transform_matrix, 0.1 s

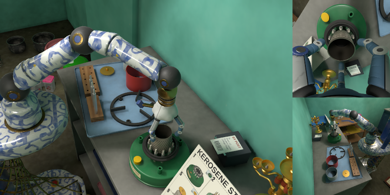R 570 -260 201, -1 0 -100, 84 55 -1, 92, tips 0 -54 147, 47 27 147, -46 27 146. Base. Camera 284 -960 1052, 22 70 -68, 96 -26 4
matrix: -0.548 0.836 -0.012 0.570 0.836 0.549 0.000 -0.260 0.007 -0.010 -1.000 0.201; gripper: 0.092; thumb: 0.000 -0.054 0.147; index: 0.047 0.027 0.147; middle: -0.046 0.027 0.146
base: 0.000 0.000 0.000

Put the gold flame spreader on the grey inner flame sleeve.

matrix: -0.552 0.834 -0.012 0.569 0.834 0.552 0.004 -0.257 0.010 -0.007 -1.000 0.224; gripper: 0.091; thumb: 0.000 -0.052 0.147; index: 0.046 0.026 0.147; middle: -0.045 0.026 0.146
